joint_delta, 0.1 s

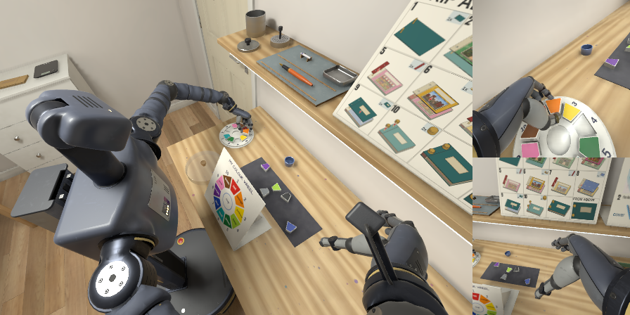R joints 88 55 -37 90 -83 93 -138, 527 -257 526, -8 57 -82, 99 15 0, 96, tips 15 -12 123, 21 106 124, 4 106 125, -13 107 122, -28 104 102. L joints 51 79 -84 66 -27 43 125, 479 525 47, -4 -42 -91, -99 17 -3, 18, tips 15 -25 124, 16 -71 125, 7 -45 63, -10 -42 56, -22 -42 51. Torso joints 704. Camera 331 -354 915, 5 63 -78, 98 -20 -10

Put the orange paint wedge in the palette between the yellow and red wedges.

R492504502506500494499500t500500500 L434481535458625523356485t502488498i501512497m500500500r500499500l500500500 T504
